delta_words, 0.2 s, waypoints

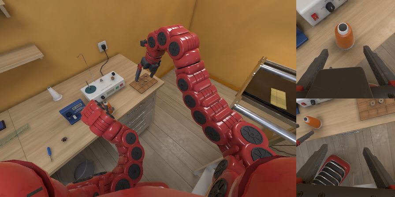R -20 442 491, -27 94 19, 86 15 48, 80. L -266 650 416, -9 84 53, 98 -1 18, 80. Camera 750, 0 79 62, 100 0 0

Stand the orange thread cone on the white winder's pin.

R right 0 tipaway 0 L left 1 down 15 near 1 ccw 1 tipleft 1
